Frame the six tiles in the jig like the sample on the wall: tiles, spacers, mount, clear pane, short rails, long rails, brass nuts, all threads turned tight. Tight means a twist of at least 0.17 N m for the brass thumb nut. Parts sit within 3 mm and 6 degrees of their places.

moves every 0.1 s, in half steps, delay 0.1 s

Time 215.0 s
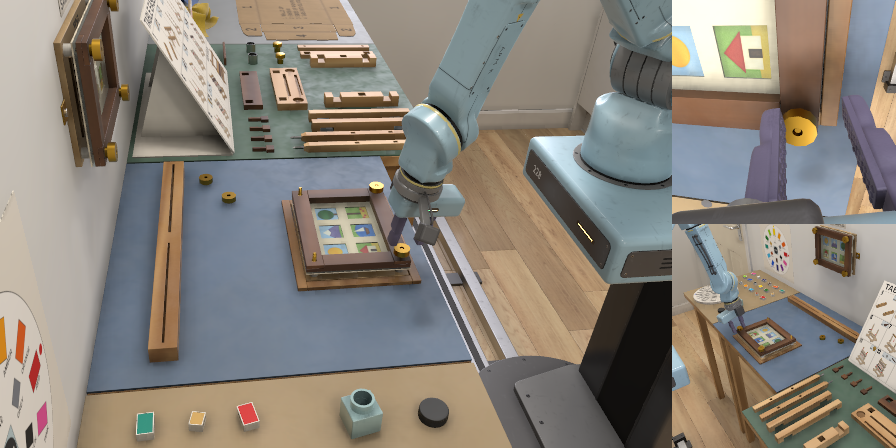C534 R530647449481598507593515532034e566521440

R523508487e498502501
R510508477e520512453
R493508473e536524423
R479508480e527526433
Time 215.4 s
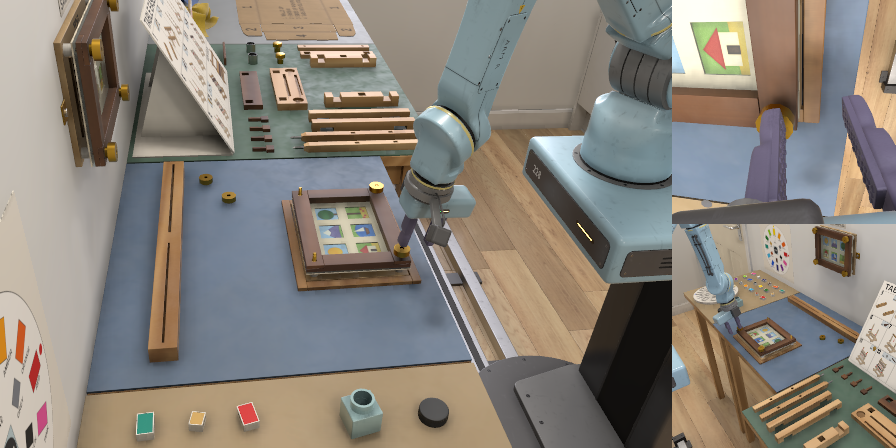C534 R533648448481598508594515532034e566520441

R473508498e506522467
R477508512e486510503
R488508524e472500531
R503508524e462488556
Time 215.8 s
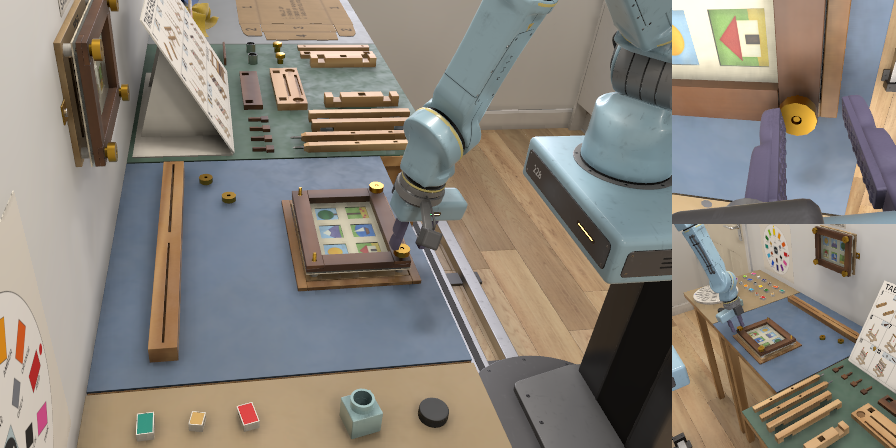C534 R530648447482598507593515532034e570523433

R520508518e457484576
R524508501e470490555
R520508485e495500509
R510508477e515510464
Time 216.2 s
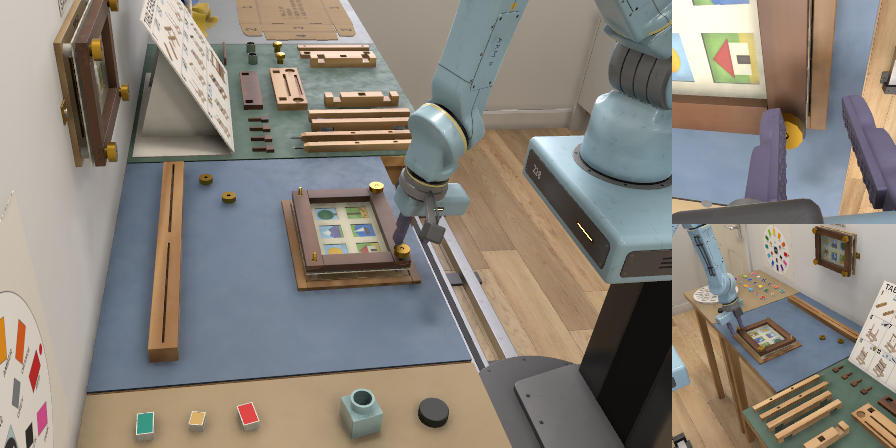C534 R532648450481598508593516532034e563520446

R494508474e528520435
R486508482
hold
hold
